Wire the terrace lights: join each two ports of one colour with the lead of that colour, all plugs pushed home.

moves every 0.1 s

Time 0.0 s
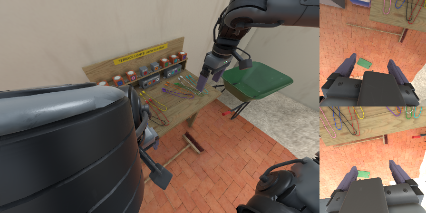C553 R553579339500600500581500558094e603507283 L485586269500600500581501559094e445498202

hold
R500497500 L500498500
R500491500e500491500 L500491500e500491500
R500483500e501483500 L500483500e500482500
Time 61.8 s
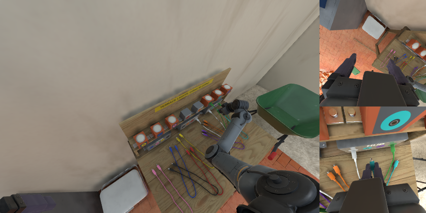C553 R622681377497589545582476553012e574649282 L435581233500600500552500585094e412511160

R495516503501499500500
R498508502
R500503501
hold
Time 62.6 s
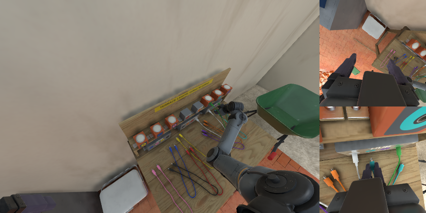C553 R620686379497589546581476553012e575649280 L435581233500600500552500585094e411511160

R494499509
R494500509
R494500509
R494498509
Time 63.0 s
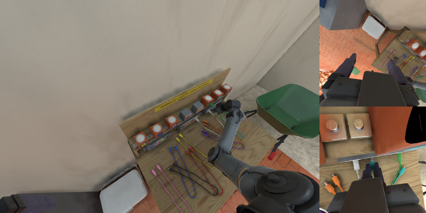C553 R617686383497589546581476553012e577649282 L435581233500600500552500585094e411511160

R493498508
R492497511
R489496515
R488496516
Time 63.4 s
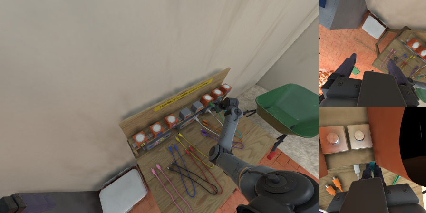C553 R615685386498590544581476553012e578647283 L435581233500600500552500585094e411511161

R489495515
R489495515
hold
R493497510
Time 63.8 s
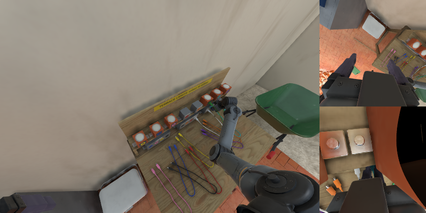C553 R615685386499591542581476553012e578647284 L435581233500600500552500585094e411511161

R496498506
R498499502
R499499500
R499500500
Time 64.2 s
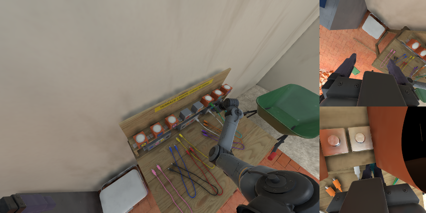C553 R616686385498589545581476553012e578648282 L435581233500600500552500585094e411511160

hold
hold
R499500500500500500513
hold
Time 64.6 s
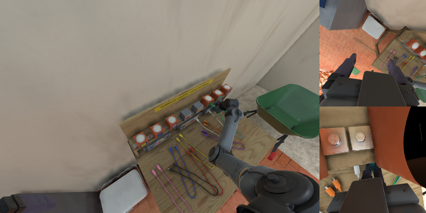C553 R616686385498589545581475553012e578648282 L435581233500600500552500585094e411511160

hold
hold
hold
hold
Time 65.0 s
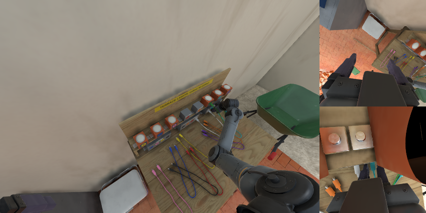C553 R616686385497589545581475553025e577648282 L435581233500600500552500585094e411511160

R500496498
R501490494
R505486492499502501500
R512485493498507502500
